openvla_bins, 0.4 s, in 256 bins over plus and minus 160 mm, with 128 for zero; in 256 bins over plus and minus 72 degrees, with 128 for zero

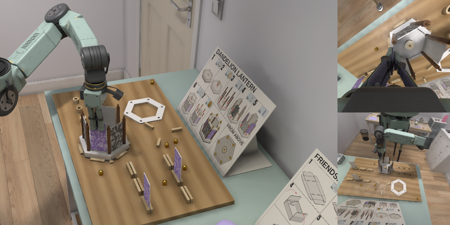R -230 39 1470, -5 82 58, 16 -56 81, 1. Base. Camera 1054, 5 -81 -58

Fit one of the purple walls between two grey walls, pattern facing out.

128 131 130 128 128 128 0 128 128 128
